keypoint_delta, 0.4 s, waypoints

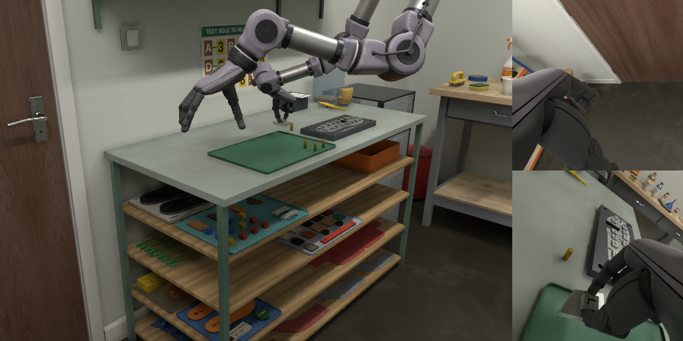R 113 458 1824, 4 100 4, 82 -5 58, 9, tips 14 29 124, 22 60 126, 5 45 63, -12 42 56, -28 39 51. L -87 256 964, 0 100 0, 100 0 5, 96, tips 15 12 123, 26 -105 124, 5 -106 125, -16 -106 122, -40 -102 103. Base. Camera 1389, 0 35 94, 100 -1 0

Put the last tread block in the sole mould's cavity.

R500501499506499506492500496t501509498i499491497m500500500r500500500l500500500 L500500500t500500500 B522471501
